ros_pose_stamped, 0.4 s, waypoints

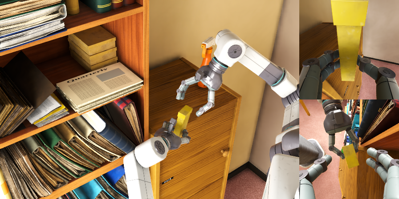R 351 -405 1428, 44 33 -83, 83 -50 25, 70, tips 0 -44 145, 12 44 147, -12 43 147. L 380 -395 1311, -18 -92 -35, -95 25 -17, 19, tips 0 17 145, 12 -19 146, -12 -18 146. Camera 174 678 2281, 23 -76 -61, -96 -29 0
right_pose: {position: {x: 0.3512, y: -0.4049, z: 1.4284}, orientation: {x: -0.817, y: -0.500, z: -0.287, w: 0.024}}
right_gripper: {position: 0.0704}
right_thumb: {thumb_x: 0.0000, thumb_y: -0.0440, thumb_z: 0.1453}
right_index: {index_x: 0.0115, index_y: 0.0438, index_z: 0.1469}
right_middle: {middle_x: -0.0115, middle_y: 0.0432, middle_z: 0.1466}
left_pose: {position: {x: 0.3797, y: -0.3954, z: 1.3109}, orientation: {x: 0.460, y: -0.680, z: 0.401, w: 0.406}}
left_gripper: {position: 0.0189}
left_thumb: {thumb_x: 0.0000, thumb_y: 0.0173, thumb_z: 0.1450}
left_index: {index_x: 0.0115, index_y: -0.0189, index_z: 0.1464}
left_middle: {middle_x: -0.0115, middle_y: -0.0184, middle_z: 0.1463}

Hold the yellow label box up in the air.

right_pose: {position: {x: 0.3571, y: -0.4041, z: 1.4250}, orientation: {x: -0.796, y: -0.566, z: -0.213, w: 0.028}}
right_gripper: {position: 0.0562}
right_thumb: {thumb_x: 0.0000, thumb_y: -0.0364, thumb_z: 0.1453}
right_index: {index_x: 0.0115, index_y: 0.0363, index_z: 0.1469}
right_middle: {middle_x: -0.0115, middle_y: 0.0355, middle_z: 0.1466}
left_pose: {position: {x: 0.3808, y: -0.3946, z: 1.3102}, orientation: {x: 0.460, y: -0.680, z: 0.401, w: 0.406}}
left_gripper: {position: 0.0040}
left_thumb: {thumb_x: 0.0000, thumb_y: 0.0014, thumb_z: 0.1385}
left_index: {index_x: 0.0115, index_y: -0.0055, index_z: 0.1416}
left_middle: {middle_x: -0.0115, middle_y: -0.0055, middle_z: 0.1417}
